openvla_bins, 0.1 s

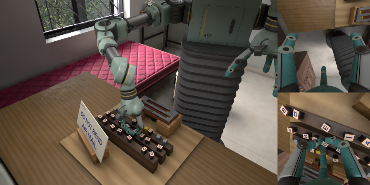R -10 151 772, 16 91 38, -57 -23 79, 10, tips 0 -12 147, 13 5 148, -13 5 148. L 366 -47 612, 0 81 58, -95 -18 24, 142, tips 0 82 147, 71 -41 147, -71 -41 147. Base. Camera 659, 0 -82 -58

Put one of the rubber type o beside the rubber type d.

128 128 128 128 128 128 0 128 128 128 128 128 128 128 128 128 128 128 128 128 128 128 255 128 128 128 128 128 128 128 128 128 128 128 128
